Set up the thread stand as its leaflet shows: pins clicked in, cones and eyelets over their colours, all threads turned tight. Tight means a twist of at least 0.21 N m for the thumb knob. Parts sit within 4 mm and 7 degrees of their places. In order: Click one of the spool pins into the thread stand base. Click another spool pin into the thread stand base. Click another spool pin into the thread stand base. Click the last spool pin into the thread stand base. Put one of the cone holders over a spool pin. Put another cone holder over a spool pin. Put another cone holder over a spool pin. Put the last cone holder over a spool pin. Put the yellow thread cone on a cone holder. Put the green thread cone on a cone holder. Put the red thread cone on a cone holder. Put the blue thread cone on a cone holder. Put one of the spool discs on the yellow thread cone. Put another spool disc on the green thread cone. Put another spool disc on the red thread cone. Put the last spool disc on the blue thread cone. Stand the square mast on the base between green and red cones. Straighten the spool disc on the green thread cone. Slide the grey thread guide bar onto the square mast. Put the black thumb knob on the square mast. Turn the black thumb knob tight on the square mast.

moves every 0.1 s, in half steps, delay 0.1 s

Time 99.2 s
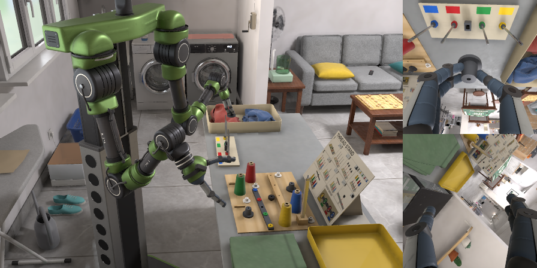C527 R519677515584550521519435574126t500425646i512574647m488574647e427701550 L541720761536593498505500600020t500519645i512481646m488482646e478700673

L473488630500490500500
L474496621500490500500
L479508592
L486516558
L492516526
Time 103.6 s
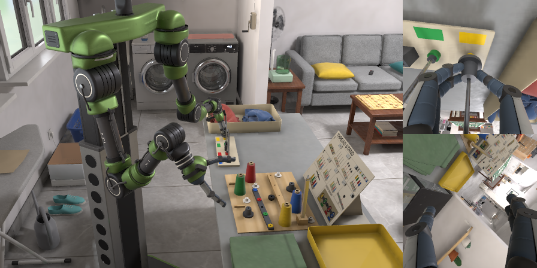C527 R519677515584550521519435574126t500425646i512574647m488574647e427701550 L536767788533594500498500600020t500519645i512481646m488482646e484694693

Lt500501500i500499500m500499500
Lt500502500i500498500m500498500
Lt500503500i500496500m500497500
Lt500504500i500496500m500496500
Lm500496500
Lt500503500i500497500m500496500
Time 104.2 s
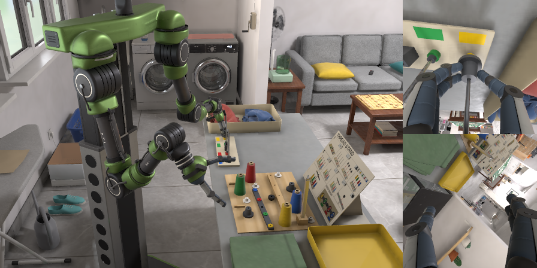C527 R519677515584550521519435574126t500425646i512574647m488574647e427701550 L536767788533594500498500600027t500523645i512478646m488479647e484694693

hold
Lt500502500
hold
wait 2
L497482499t500501500i500499500m500499500
L497462499
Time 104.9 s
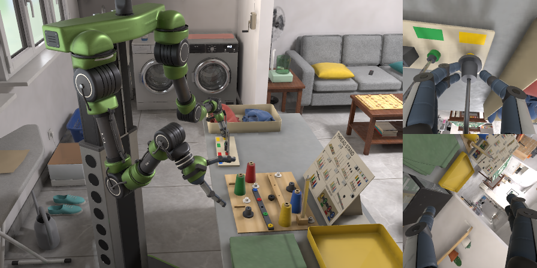C527 R519677515584550521519435574126t500425646i512574647m488574647e427701550 L536767788533594500498500600034t500527645i512475646m488475647e484694693

L497432499i500499500
L497410499
L497396499
L497390499
L499388498
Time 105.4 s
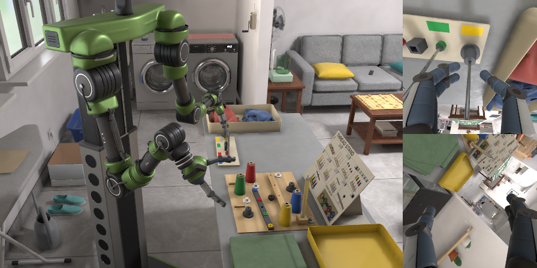C527 R519677515584550521519435574126t500425646i512574647m488574647e427701550 L536753788533594501498500600036t500527645i512474646m488474647e483695691

L501388489
L507404458500502500500
L513424421500504500500
L521454389498506501500
L525476375497508499500
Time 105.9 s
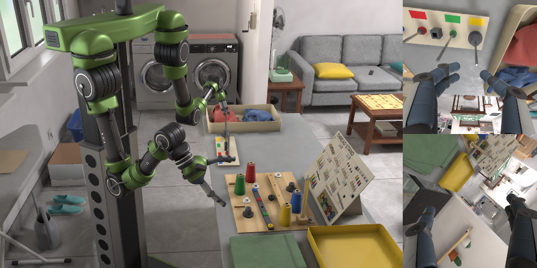C527 R519677515584550521519435574126t500425646i512574647m488574647e427701550 L537732782533594501499500600036t500527645i512474646m488474647e483696687

L527496368497508499500
L525508369499508498500
L525512369499508498500
L525514369499508498500
L525514369499508498500
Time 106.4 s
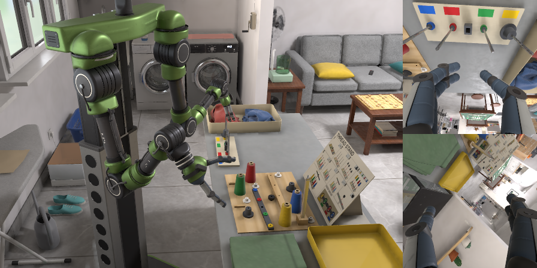C527 R519677514584550521520435574126t500425646i512574647m488574647e427701550 L543730754534594499504500600036t500527645i512474646m488474647e477701669

L522516368498508501500
L520516368498508501500
L518516369497508499500
L516518370499508498500
L514518368499508498500
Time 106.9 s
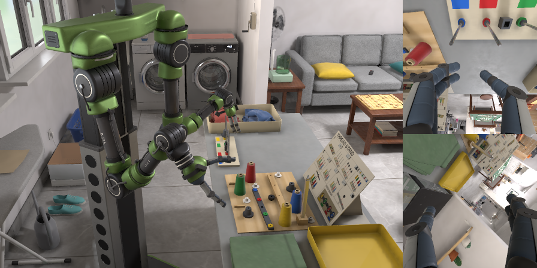C527 R519677514584550521519435574126t500425646i512574647m488574647e427701550 L548733725534594497510500600036t500527645i512474646m488474647e465702654

L514520368499508498500
L512520369499508498500
L512522369497508499500
L510524368497508499500
L508526368497508499500
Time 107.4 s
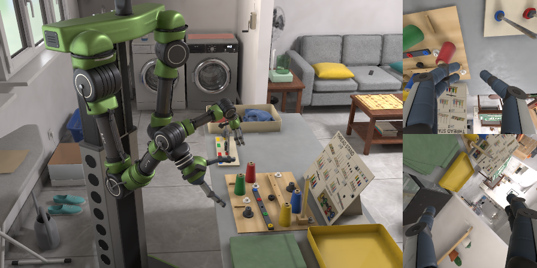C527 R519677514584550521519435574126t500425646i512574647m488574647e427701550 L551738696534594495515499599036t500527645i512474646m488474647e451700649

L504526370497508499500
L504526370499508498500
L502526370500508500500
L501528368498508501500
L499528369498508501500
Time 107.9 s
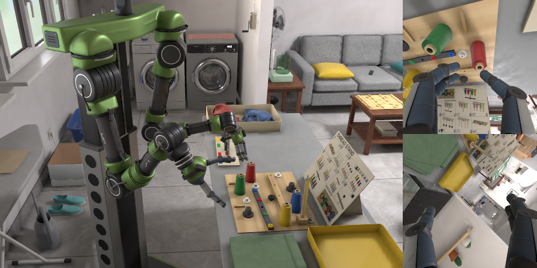C527 R519677514584550521519435574126t500425646i512574647m488574647e427701550 L553744668534594494521499598036t500527645i512474646m488474647e444699658

L498530370497508499500
L498530370497508499500
L496532370497508499500
L495532368498508501500
L493532369498508501500
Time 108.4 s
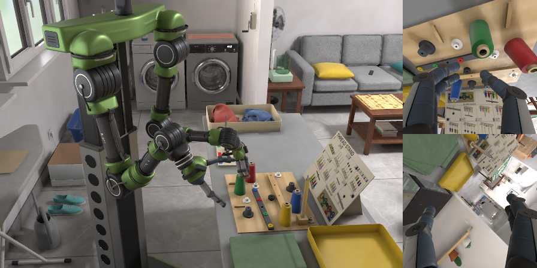C527 R519677514584550521519435574126t500425646i512574647m488574647e427701550 L552750639535593491526499597036t500527645i512474646m488474647e451700665

L496534370498508501500
L496542377498508501500
L495548387498506501500
L495548419
L496542451498504501500
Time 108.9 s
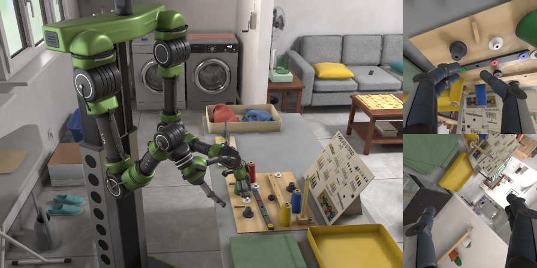C527 R519677514584550521519435574126t500425646i512574647m488574647e427701550 L551759612534593490531499595036t500527645i512474646m488474647e464702660

L497528480
hold
hold
hold
hold
